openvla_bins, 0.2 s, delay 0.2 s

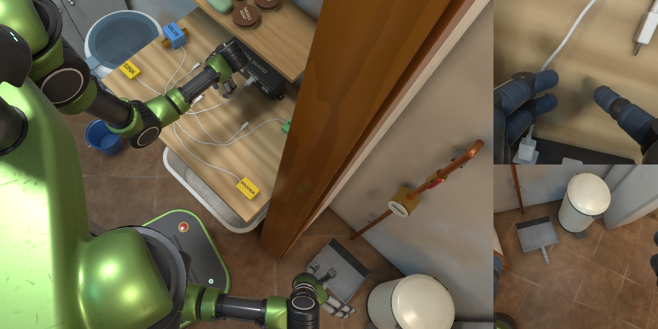R 231 339 1085, 63 22 75, 47 66 -59, 126, tips 0 -75 146, 12 74 147, -12 74 147. L -90 -265 1403, 3 40 91, -81 -53 26, 30, tips 0 24 145, 12 -23 147, -12 -23 147. Base. Camera 1271, 2 -36 -93

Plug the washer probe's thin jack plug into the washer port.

128 128 128 128 128 128 255 128 128 128 128 128 128 128 128 128 100 133 128 131 114 103 61 128 128 128 128 128 128 128 128 128 128 128 128
